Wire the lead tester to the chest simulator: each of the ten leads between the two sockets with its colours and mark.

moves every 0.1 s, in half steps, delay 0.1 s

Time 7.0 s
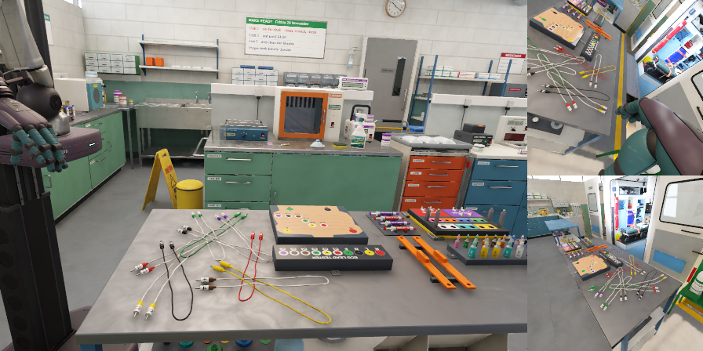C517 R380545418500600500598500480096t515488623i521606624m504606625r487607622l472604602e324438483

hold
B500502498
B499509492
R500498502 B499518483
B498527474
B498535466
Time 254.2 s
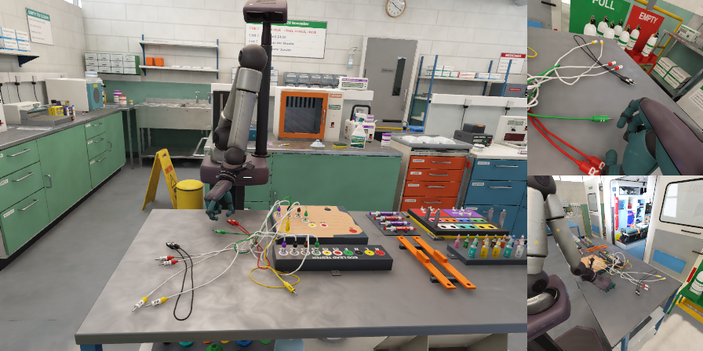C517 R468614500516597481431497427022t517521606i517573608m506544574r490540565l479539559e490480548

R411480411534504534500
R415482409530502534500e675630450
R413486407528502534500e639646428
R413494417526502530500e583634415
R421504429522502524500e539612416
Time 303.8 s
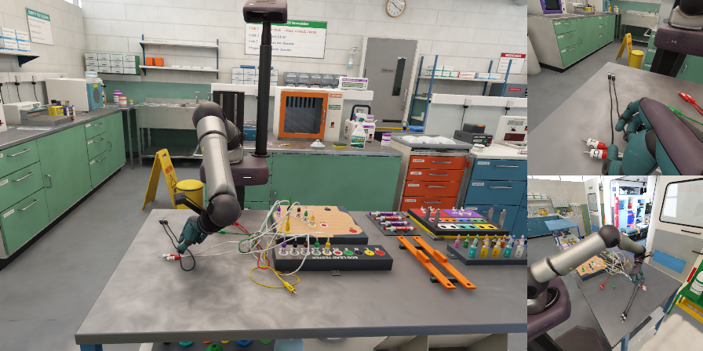C517 R446614451447585496485496599011t517528606i517566608m506543574r490541566l479539559e459527499

hold
hold
R478504500
R456510499
R436518497
R432526497498502498500
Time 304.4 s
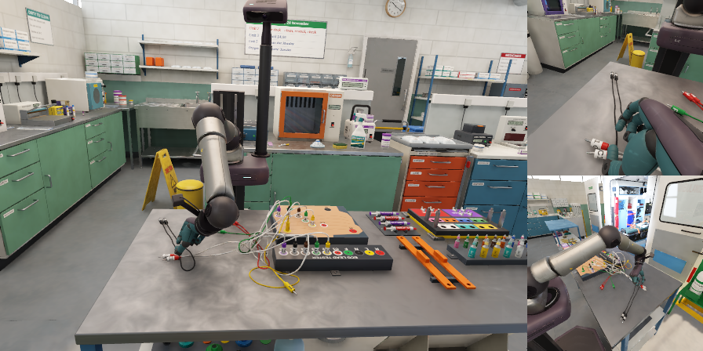C517 R443615451447585496485496599011t517528606i517566608m506543574r490541566l479539559e459528499

R444532497
R460532501
R484524500
R498514502
R516506504
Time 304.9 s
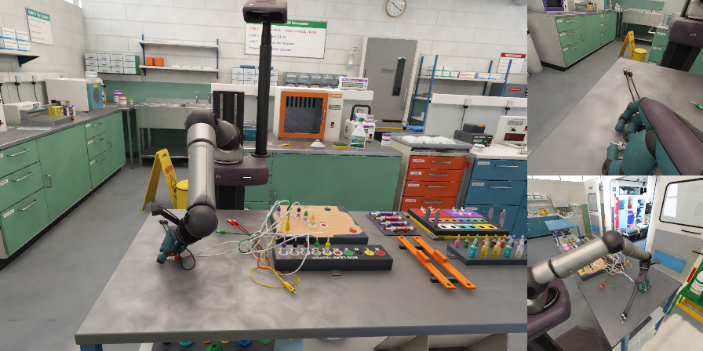C517 R432621450448585496486497599011t517528606i517566608m506543574r490541565l479539559e454533498

R528506506r499499501
R536508506
R536508506
R526506506
hold
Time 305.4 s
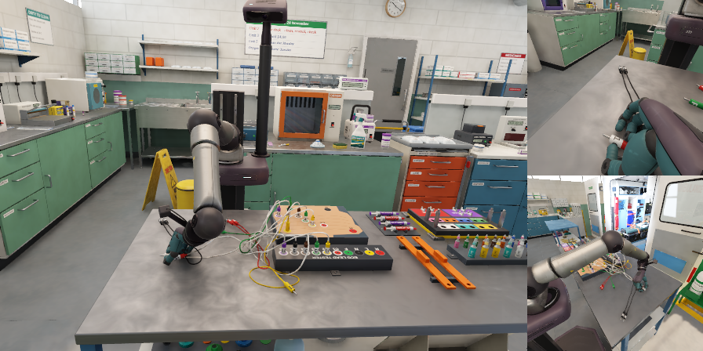C517 R438622450448585495486497599011t518529606i517566608m506543574r490540566l479539559e456533498

hold
Rr501500500
hold
Rt497499501r501501500
hold
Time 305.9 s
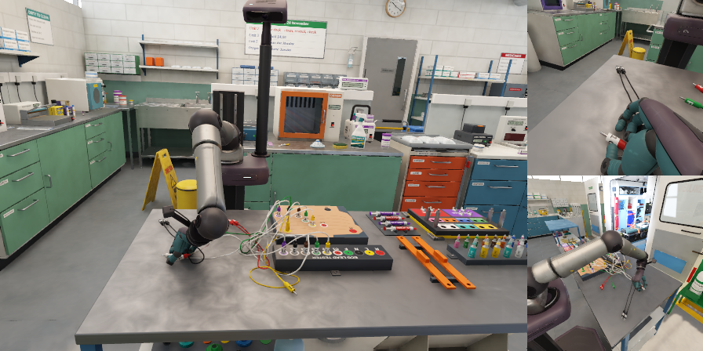C517 R439622450448585495486497599011t519529606i517566608m506543574r490540566l479539559e457533498

hold
R504504502t497499501
R508504500
R512504498t496499501
R514504498
Rr499500500
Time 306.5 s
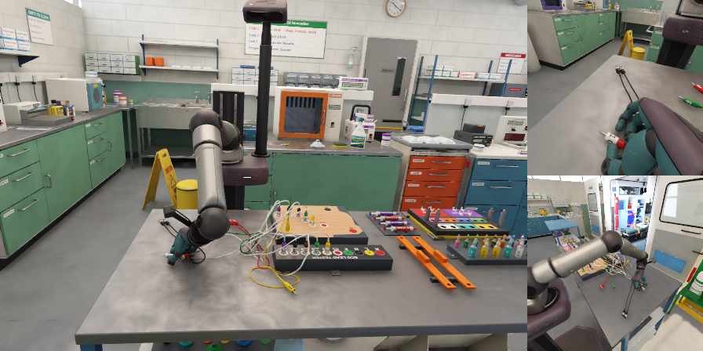C517 R440622450448585495486497599010t518529606i517566608m506543574r490541566l479539559e457533498

Rt497498501
R502506502
hold
Rt496497501
Rt498503501i500495500
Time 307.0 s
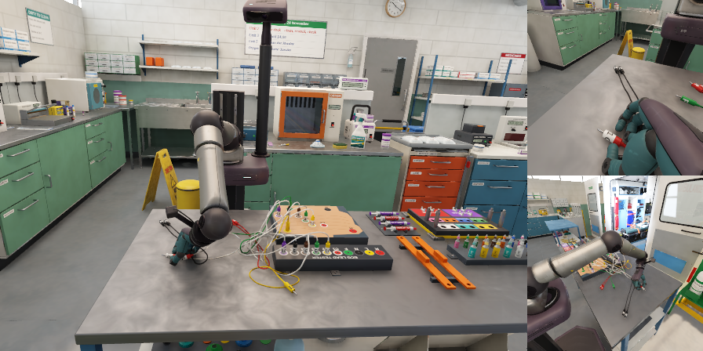C517 R441622450448585495486497599010t518529606i517566608m506543574r490540566l479539559e458534497

Rt499503501
Rt500503501i501495500
Rt500503500i501495500
Ri501495500
Rt499502500i501495500
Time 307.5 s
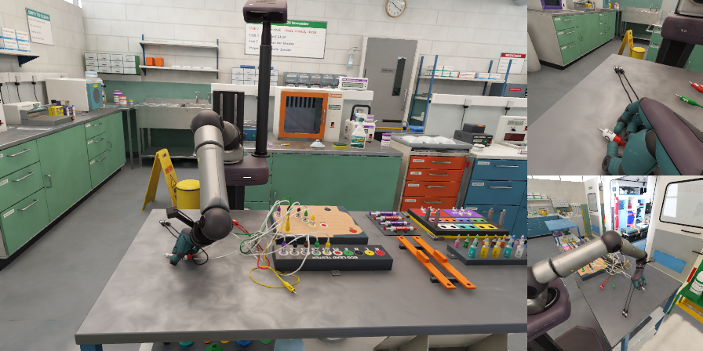C517 R441622449448585495486497599004t519532606i518560608m506543574r489540566l479539559e458534497

Rt498497500i500495500
Rt499501499i500497498
Rt499505498i500494497m500500498r501500498l500501498
Rt500510497i501492495m501500497r501500497l501500497
Rt500510496i502491495l501500497
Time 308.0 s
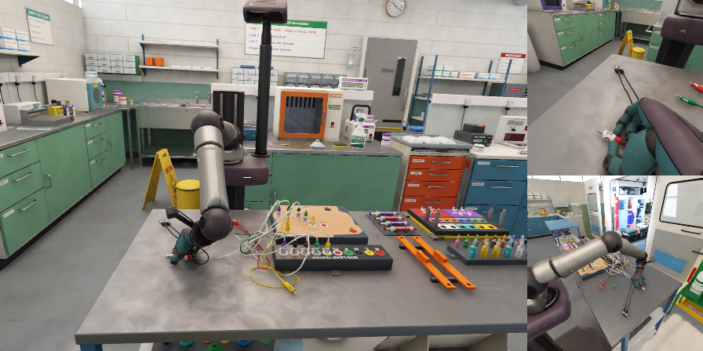C517 R441622450448585496486497599000t518534605i519556608m506543572r490540565l479539558e458534497

Rm500500497r500500497l501501497
Rm500500497r500500497l501500498
Ri501491495m500500497l500500498
Rt500509497m500500497r500500497l500500498
hold
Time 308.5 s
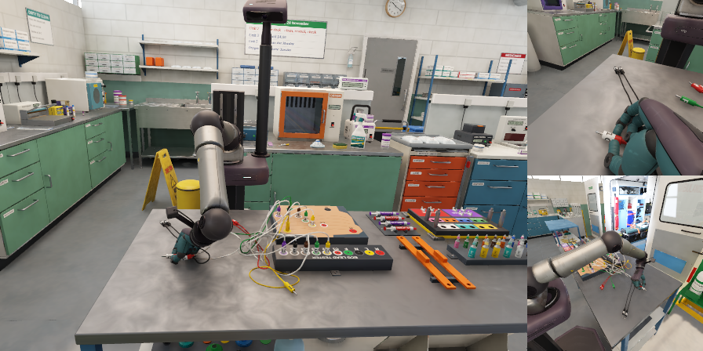C517 R441622450448585495486497599000t518535605i519556608m507543568r490540561l479539555e458534497

Rt501509496i502490495m500500497r500500497l500501498
hold
Rm500500497r500501497l500501498
hold
hold
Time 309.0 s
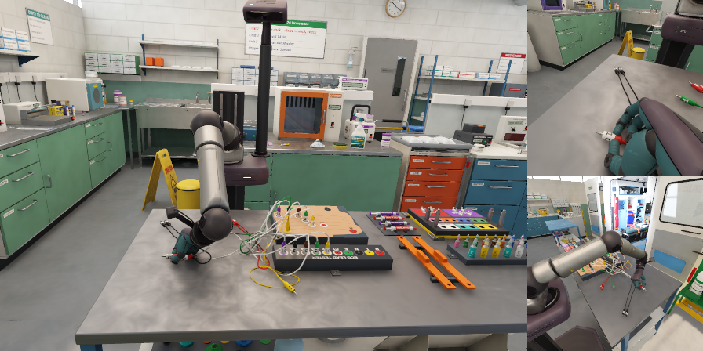C517 R441622450448585495486497599000t518535605i519556608m507543564r490541558l479541552e458534497

Rm500502499r499501499l500501499
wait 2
Rr500502499
Rt501510496i502489494
R498498502t501515493i503485491r500501500
R498488502t501515492i503485490
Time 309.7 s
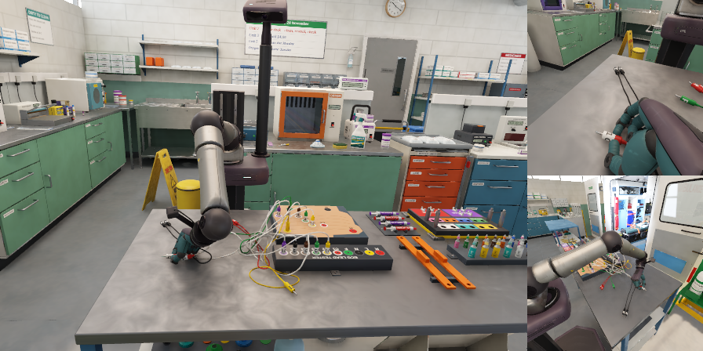C517 R442622450448585495486497599000t518535606i519556608m507545563r490543556l478542551e458534497

R500470504i503484490e498488502
R506446506t502512494i503487492r500500499e498470510
R526422514492504500500t501508497i501491495m500500499e498442520
R552408521482508500500t501507497i502492496
R580406533470514500500
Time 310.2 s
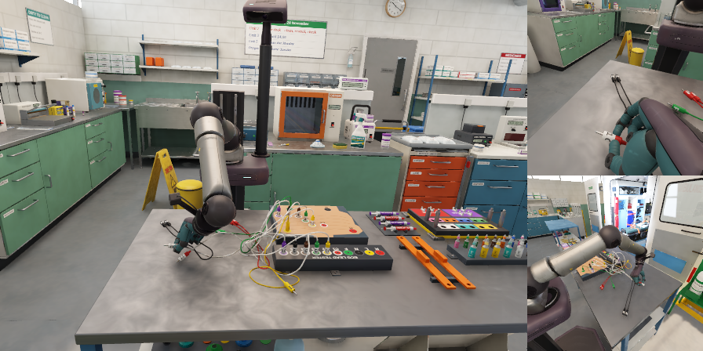C517 R446610451448585493488501599000t517535606i519555609m507545562r490543556l478542550e458523501

R603414541462520500500i502492495
R619430549456526501500t501508496i501491495m500500501
R627444550454530503500t502510495i501489493
R627458550456536507500t502512494i502488492
R625468546458542509500
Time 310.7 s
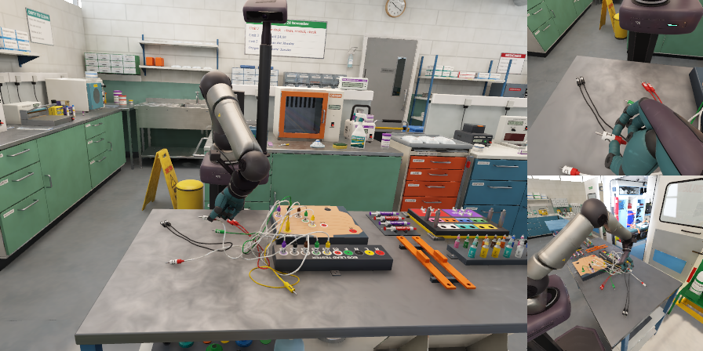C517 R471594461443578476507534594000t517535606i519555609m507545563r490543555l478542550e465502513

R623476542464550508500t501508496i501491495
R619482541472558508500
R614486537482564508500i502491495
R606488533490570508500t501509496
R598490529496574504500i502490494
